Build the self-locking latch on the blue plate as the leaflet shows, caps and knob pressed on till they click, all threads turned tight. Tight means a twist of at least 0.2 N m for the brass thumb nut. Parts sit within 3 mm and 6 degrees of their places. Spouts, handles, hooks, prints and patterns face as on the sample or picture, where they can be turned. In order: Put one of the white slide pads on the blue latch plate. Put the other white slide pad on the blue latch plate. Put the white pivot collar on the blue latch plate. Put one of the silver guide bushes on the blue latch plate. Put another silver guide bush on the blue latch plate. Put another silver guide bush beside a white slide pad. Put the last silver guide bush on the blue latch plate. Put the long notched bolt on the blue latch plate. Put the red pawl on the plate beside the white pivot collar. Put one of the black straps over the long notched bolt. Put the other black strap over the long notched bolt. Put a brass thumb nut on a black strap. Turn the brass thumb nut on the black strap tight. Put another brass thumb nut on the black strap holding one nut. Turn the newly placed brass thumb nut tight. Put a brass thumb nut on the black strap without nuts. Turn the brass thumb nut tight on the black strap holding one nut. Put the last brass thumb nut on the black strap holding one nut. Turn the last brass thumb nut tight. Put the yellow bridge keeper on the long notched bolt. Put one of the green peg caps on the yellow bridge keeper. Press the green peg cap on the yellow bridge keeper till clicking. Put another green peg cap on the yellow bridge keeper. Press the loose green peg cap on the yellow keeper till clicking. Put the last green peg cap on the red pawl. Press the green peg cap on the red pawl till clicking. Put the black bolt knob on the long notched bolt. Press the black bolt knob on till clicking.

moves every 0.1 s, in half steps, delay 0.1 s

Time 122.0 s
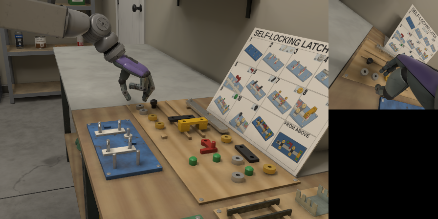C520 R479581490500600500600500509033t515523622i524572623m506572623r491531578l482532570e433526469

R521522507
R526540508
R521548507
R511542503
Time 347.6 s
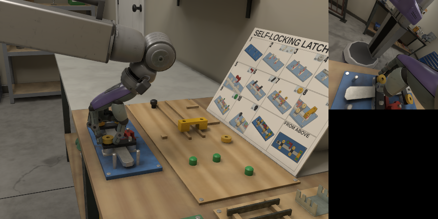C520 R468585424500600500401500513020t515529623i524563623m506565623r491531578l482533570e471529419

Ri499494499r500499496l502499496
R497498500500508500500t501513496i499494499m500494498r500499496l502500496
R497498500500520500500r500499496l502500496
R497498500500542500500r500499496l501499496
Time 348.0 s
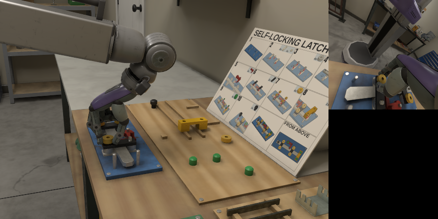C520 R468585424500600500401500516018t515530622i524562623m507565622r492530574l483532565e471529418

R497498500500566500500t500511497i499496499m499495499r500499496l501499496
R497498500500590500500t500509497i500497499m499496499r500499496l500499496
R497498500501606499500t500511497r500499496
R499498499501616499500t501512496i499496499m500495498r500499496l500500497
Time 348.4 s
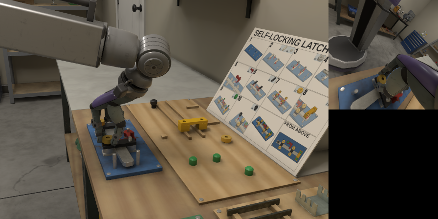C520 R468585424500600499419500559019t515529622i524562623m506565623r492529570l483530560e469529409

R499498499501618499500t501513496i499495499m500494498r500499496
R497498500500618500500t502513496r500500496l501501498
R497498500501620499500
R497498500501618499500
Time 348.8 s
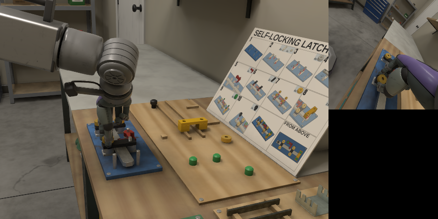C520 R467585424499600499486500599018t514530622i524561623m506565623r492528566l483531557e454528397

R499498499500618497500
R499498499499618499500r500501498
R499498499499616499500
R499498499499610499500
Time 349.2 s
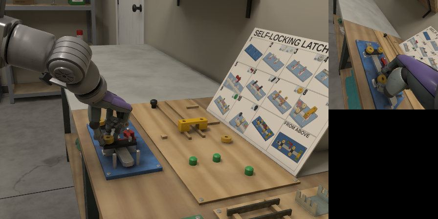C520 R467585425499600500560500580018t514530622i524561623m507565623r492528565l484531556e432528396

R499500499499602499500
R499500499499596499500
R497500497497594500500
R497500497497594500500
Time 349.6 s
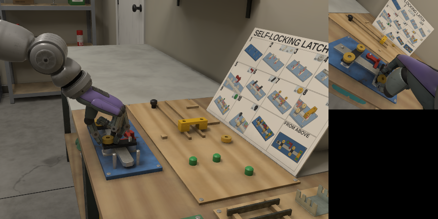C520 R468585425499600502597500523018t514530622i524562623m507566623r492529565l484531556e419527407

R497500497497602500500
R500498497496610499500
R500498497496616502500t503510497
R498498496496618502500m499491497
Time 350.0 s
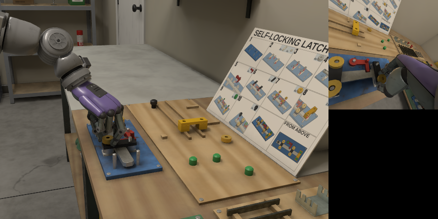C520 R468585425500600502585501447018t515531622i524563623m506566623r492529565l484531556e420527426

R498498496496620502500
R498498496496620502500
R499498499499620501500t499512496m500494497
R499498499499618501500
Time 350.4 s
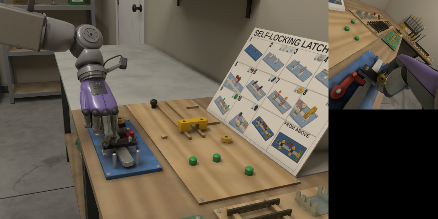C520 R468585424501600501531500405018t517530622i524562623m506564623r492529565l484531556e431528437

R499498499500618503500
R497496497500616503500
R497496497500608503500
R497496497499594501500t499510497i499495499m500495499
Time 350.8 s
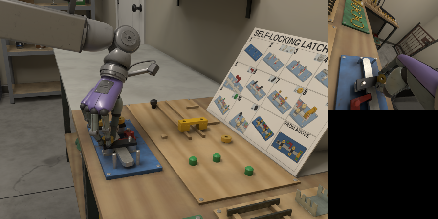C520 R468585424501600500447501415019t513529622i524562623m506565622r492529565l484531556e456529440

R497496497499572501500t503505499i499498500m500498500r500500499
R497498497500546500500t506501500i500501500m500501500r500500501
R499498499500524500500t508500500r499500500
Rt508500500i500501500m500502500r500500499
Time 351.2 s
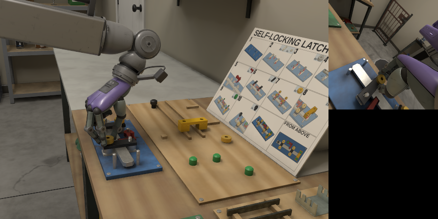C520 R468585424500600500422500438021t508528622i525563623m506565623r492529565l484531556e463529436

Ri499501500m500502500r500500499
Rt503498500i499502500m500503500
Rt501496500i499506500m500504500r500500502l500500502
Ri500507499r499501505l499500505
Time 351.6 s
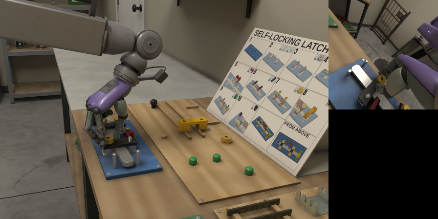C520 R468585424500600500420500440024t516527622i524565623m506568623r492529565l484531556e464529436

R499498499500496500500t500498500i500504500r499501505l499500510
R499498499500488500500l499500506
R499498499500472500500t499501500r500501503l500501508
R497500500500448500500r500501503l500501506
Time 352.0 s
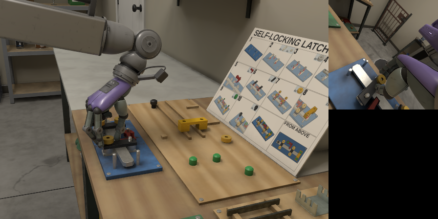C520 R468585424500600500423500436031t516524622i524570623m506570623r492530571l482531564e464529436

R499500499500424500500r500501503
R497498500500402500500r500501503l500501504
R499498501500388500500r500501503
R499498501500382500500
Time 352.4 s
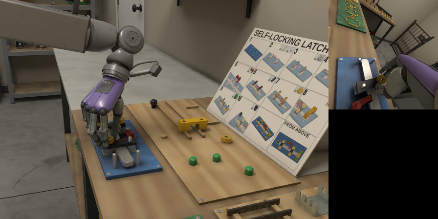C520 R468585424500600500466500406029t515525622i524570623m506570623r492531576l482532569e454529441

R499498499501382499500
R499498499501380499500
R497498500500380497500
R497498500500382497500
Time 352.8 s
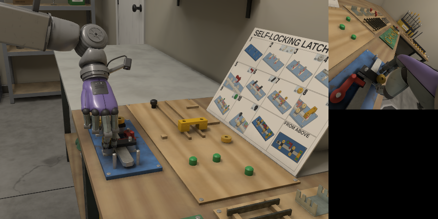C520 R468585424499600500552501414030t515525622i524570623m506570623r492532578l482532570e429528436

R497498500501380499500
R497498497501380499500
R497498497503384497500
R497496500504392498500i500497499
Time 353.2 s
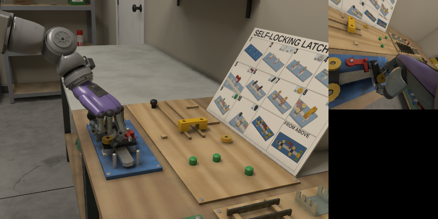C520 R467585424498600499597501477032t515525622i522575624m506570623r492532578l482532570e418527419

R500496506504400498500i501494499
R499496510503402497500i504491499
R498496514504402498500i506490499
R495496517504398498500i509489499
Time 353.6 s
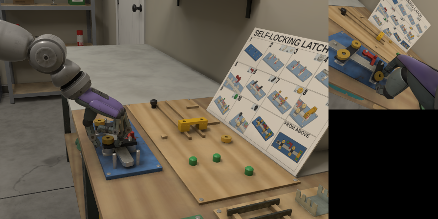C520 R468585421500600498593501538032t515525622i515575623m505569622r492532578l482532570e420527404

R492496523504388501500i511489500m500501501
R497498503500500500500t500497500i513491500m500504501 B500500500
R490498507500532500500i513495500
Ri505498499m500505501
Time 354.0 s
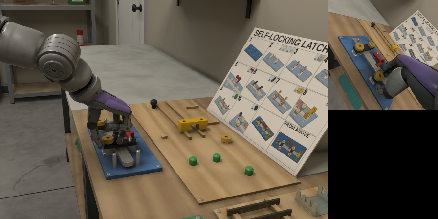C520 R469585422500600497581502558030t515524622i526569623m505570623r492532578l482532570e426527400

Ri502498499m501503500
Ri500498499m501501500
Rt500502500i497499500m501498500
R496498504501496501500t500504499i494500500m501498499
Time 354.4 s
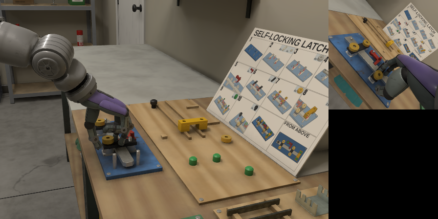C520 R469585421501600497584501554034t515522622i530570622m506573623r492532578l482532570e423527401

R493496510504490501500t501508498i494498500m500497499r500499498l501500499
R492494514506488503500t501512497i496495500m500495499r500499496l501499496
R492494514504490501500t501511497m500496499l502499496
R495496509503494500500i499495499m500496499r500499496l502499496
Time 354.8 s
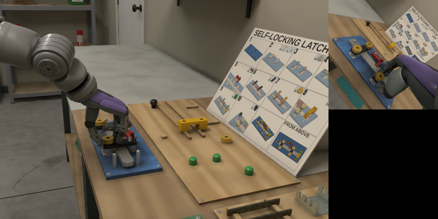C520 R468585423500600499581501559022t516531620i524569623m506569622r492531576l482532568e424527400

R496498504503498500500t500492502i500501500m500502501r499500502l500501502
R499498501t501491502i500502500l500500502
Rt501490502
Rt500497501r500500502l500501502
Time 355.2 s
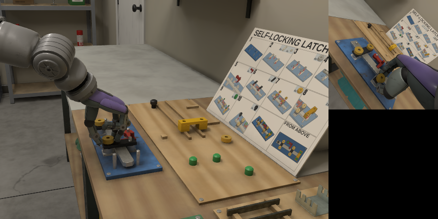C520 R468585424500600500580500560028t515526622i523569623m506569623r491531577l482531568e424527400

Rl500501502
Rt500502500l500501502
Rl500501502
R497498500
Rl500500501
hold
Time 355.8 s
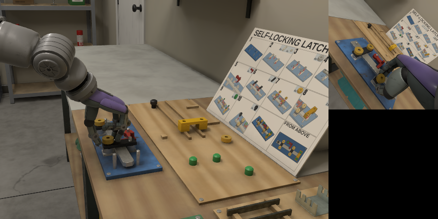C520 R468584424500600501580500560030t515525622i523570623m506570623r491531579l482532570e424527401

hold
R500498500500488500500
R500498500500474500500
R499498499500450500500
R499498499500428500500
